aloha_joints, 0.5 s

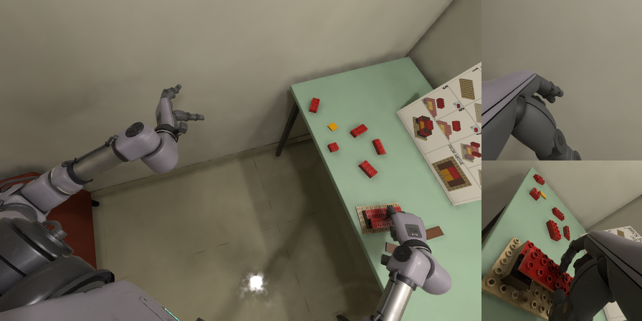R joints 6 17 86 37 -43 -45, 562 -349 45, 34 -10 -93, 83 51 24, 15, tips 15 25 108, 23 66 110, 5 44 65, -12 42 58, -28 40 52. L joints -18 48 131 159 68 -53, 462 401 247, 83 -5 -56, -23 -94 -25, 96, tips 15 12 123, 26 -106 124, 5 -106 125, -16 -106 122, -40 -102 103. Torso joints 525. Base. Camera 206 31 832, 30 20 -93, 56 -83 0
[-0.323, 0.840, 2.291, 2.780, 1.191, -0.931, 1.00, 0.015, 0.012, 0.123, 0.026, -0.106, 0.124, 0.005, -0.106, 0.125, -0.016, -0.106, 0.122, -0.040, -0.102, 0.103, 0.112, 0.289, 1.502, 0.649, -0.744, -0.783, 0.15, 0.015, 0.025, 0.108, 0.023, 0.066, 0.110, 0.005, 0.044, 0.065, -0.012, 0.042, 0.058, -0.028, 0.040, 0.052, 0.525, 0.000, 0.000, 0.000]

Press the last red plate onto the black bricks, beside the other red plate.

[-0.323, 0.842, 2.291, 2.781, 1.191, -0.930, 1.00, 0.015, 0.012, 0.123, 0.026, -0.105, 0.124, 0.005, -0.106, 0.125, -0.016, -0.106, 0.122, -0.040, -0.102, 0.103, 0.113, 0.278, 1.491, 0.620, -0.735, -0.780, 0.00, 0.015, 0.028, 0.107, 0.023, 0.063, 0.109, 0.005, 0.044, 0.067, -0.012, 0.042, 0.059, -0.028, 0.039, 0.054, 0.525, 0.000, 0.000, 0.000]
